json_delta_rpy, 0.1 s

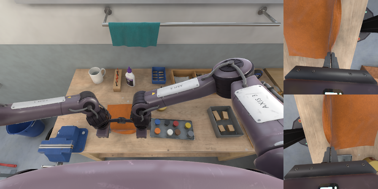R 347 2 51, 4 0 -100, 100 0 4, 2. L 350 181 51, 5 0 -100, -100 0 -5, 2. Base. Head 0 56. Camera 127 2 738, 56 0 -83, 0 -100 0

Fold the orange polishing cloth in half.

{"right": {"position": {"x": 7.8, "y": -0.1, "z": 7.8}, "rotation": {"roll": 0.0, "pitch": -0.4, "yaw": 0.0}, "grip": 0.03}, "left": {"position": {"x": 7.6, "y": -0.2, "z": 7.6}, "rotation": {"roll": 0.2, "pitch": -0.6, "yaw": 0.0}, "grip": 0.03}}
